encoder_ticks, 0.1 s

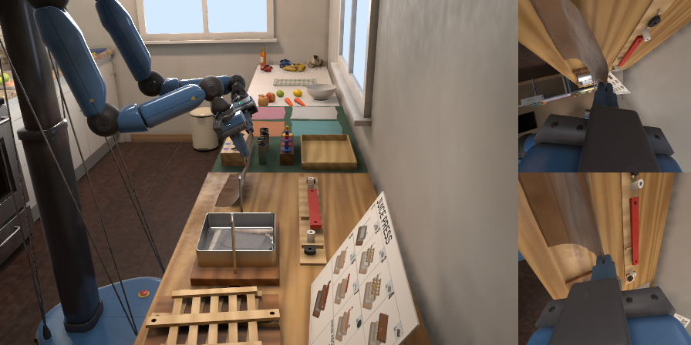R joints -15 8 100 -6 -85 -76, 562 -114 196, 41 1 -91, 91 0 41, 2. L joints 13 14 78 56 -87 64, 564 138 191, 25 -79 -56, 91 -1 41, 2. Torso joints 842. Base. Camera 652 -1465 709, -3 92 -40, 100 2 -3
1883,2144,3190,1984,1080,1181,2,2195,2202,2941,2684,1053,2781,2,842,0,0,2048

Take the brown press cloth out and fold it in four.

1895,2193,3110,1990,1087,1177,0,2187,2261,2842,2675,1067,2775,0,842,0,0,2048
